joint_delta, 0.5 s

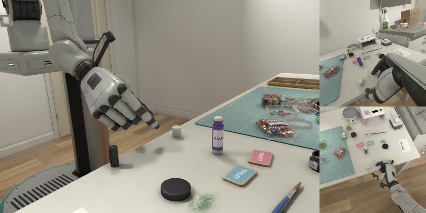R joints -77 50 110 146 44 -123, 100 694 809, -54 46 -70, 64 77 1, 34, tips 21 28 177, 22 105 178, 9 62 105, -14 57 94, -30 56 85. Torso joints 564. Camera 548 1097 1010, -74 -61 -27, -63 78 -4

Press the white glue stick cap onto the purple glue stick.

R490509488514495498491t500505500i499490500m500500500r500500500l500500500
